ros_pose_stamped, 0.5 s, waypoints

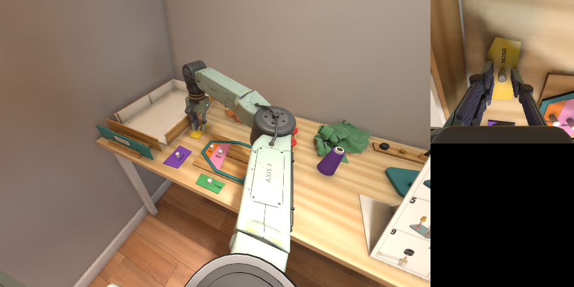R 786 307 26, 0 -1 -100, -5 -100 1, 28. Base. Camera 233 28 510, 68 25 -69, 34 -94 0
pose: {position: {x: 0.7862, y: 0.3073, z: 0.0259}, orientation: {x: 1.000, y: -0.026, z: -0.002, w: 0.003}}
gripper: {position: 0.0275}
base: {forward: 0.0000, left: 0.0000, turn_left: 0.000}

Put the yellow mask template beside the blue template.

pose: {position: {x: 0.7861, y: 0.3074, z: 0.0260}, orientation: {x: 1.000, y: -0.026, z: -0.002, w: 0.003}}
gripper: {position: 0.0000}
base: {forward: 0.0001, left: -0.0003, turn_left: 0.000}
